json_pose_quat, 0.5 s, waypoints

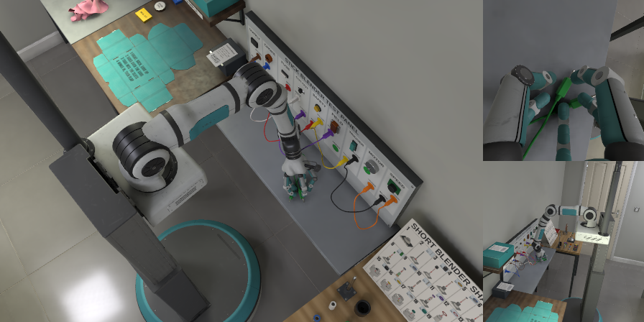R 486 -179 27, -23 -51 -83, -76 62 -17, 43, tips 0 -30 147, 29 -10 147, 18 25 147, -16 23 146, -28 -9 147. Base. Camera -69 -649 1692, 25 38 -89, 75 -66 -7
{"arm": {"position": [0.486, -0.179, 0.027], "rotation": [0.218, 0.389, -0.873, 0.195], "gripper": 0.043, "thumb": [0.000, -0.030, 0.147], "index": [0.029, -0.010, 0.147], "middle": [0.018, 0.025, 0.147], "ring": [-0.016, 0.023, 0.146], "little": [-0.028, -0.009, 0.147]}, "base": [0.000, 0.000, 0.000]}

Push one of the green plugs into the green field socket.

{"arm": {"position": [0.477, -0.188, 0.026], "rotation": [0.231, 0.390, -0.868, 0.206], "gripper": 0.045, "index": [0.029, -0.009, 0.147], "ring": [-0.018, 0.025, 0.147]}}
